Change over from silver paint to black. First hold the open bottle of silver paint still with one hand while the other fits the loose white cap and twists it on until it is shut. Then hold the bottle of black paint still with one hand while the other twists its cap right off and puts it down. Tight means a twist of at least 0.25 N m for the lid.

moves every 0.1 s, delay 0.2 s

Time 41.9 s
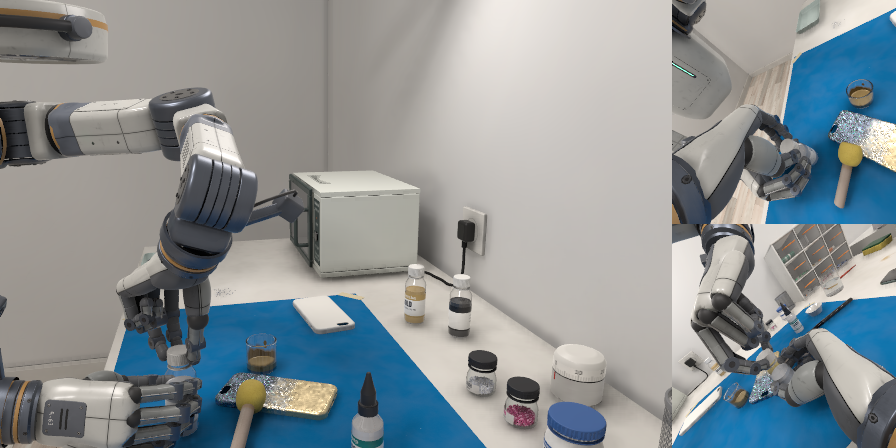C513 R457579390559526577581490442028t515525624i521568625m504567624r488564622l472565609e344577355 L457568390497600502569503428015t525467624i523435626m505439624r490457556l478458551e454507429

L502500501501502499500
L501500501501507499500t484472487i498519493m501514493e499497496
Re499500499 L501500501501511499500
Rt498531489m500493498 L502500501501508499500t483472487
hold
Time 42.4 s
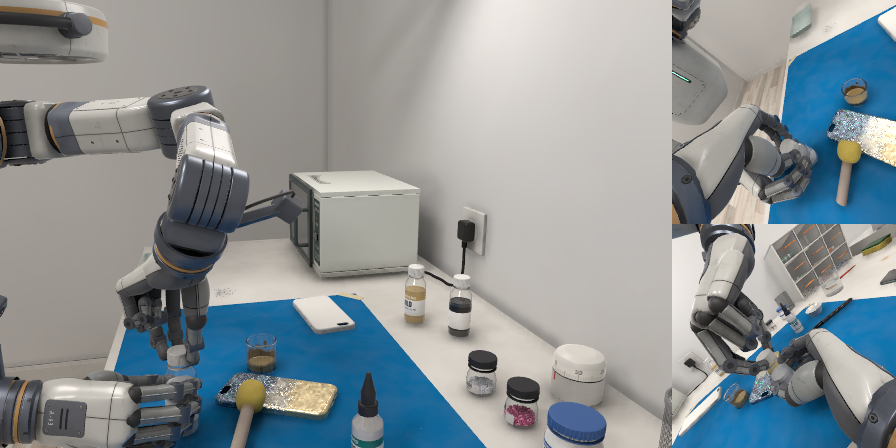C513 R457579390559527576580490441028t515524624i521568625m504567624r488564621l472565609e344577355 L457568390497600502564503423015t524467624i523436626m505439624r490457556l478458551e454506429

hold
L500500499500501500500
hold
Rt499522493i499486496m500495499r500498500 L500500500500496500500
Rt499507499i500496499m500498500r500499500 L500500500500477500500e503502507
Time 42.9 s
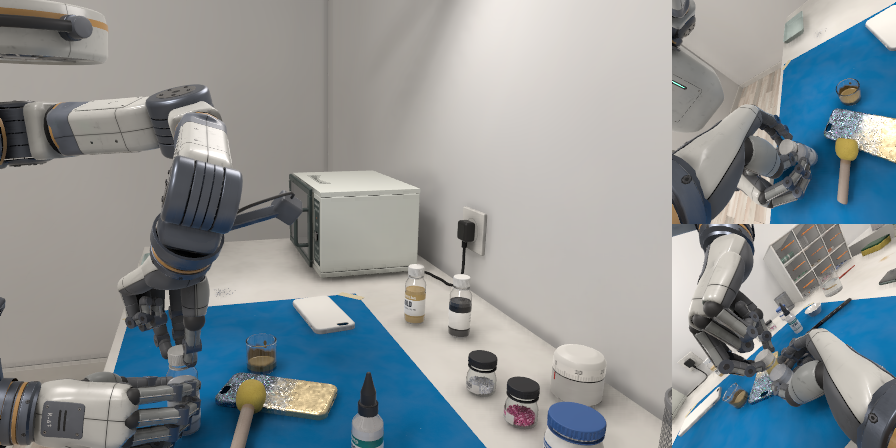C513 R457579390559526576580490441027t514525624i521568625m504567624r488562621l472565609e343578356 L458568391497600502561503421017t519468624i524436625m506437625r490457556l478458551e453506428

Rt500499500i500501500m500501500r500501500l500501500 L500500500500464500500
Rt500497500i500503500m500504500r500504500l500504500 L500500500500474500500t490471487i498516494
Rt500494499i500505500m500506500r500508500l500507500 L500500499500487500500t496471488i498513495
R499499500t500488499i500512500m500512500r500513500l500513500 L500499499500480500500t506473490i499507497m498520491e502498512
R497498498501499501500t500492500i500511500m500513501r500511500l501512500 L500498499500466500500t512474491i499504499
